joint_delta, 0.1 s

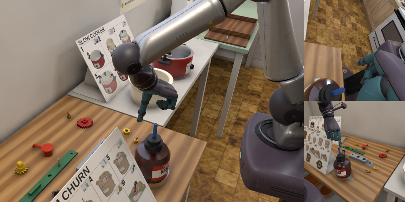R joints -4 27 25 97 155 -94 -17, 418 74 268, 0 -1 -100, -60 -80 1, 71, tips 15 -12 123, 15 106 124, 6 43 77, -10 40 66, -22 39 59. Torso joints 730. Base. Camera 250 776 795, 21 -80 -56, -95 -30 7

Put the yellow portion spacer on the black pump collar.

R505507496502489514497486t500513501i500491502m500500497r500500500l500500500 B500500500
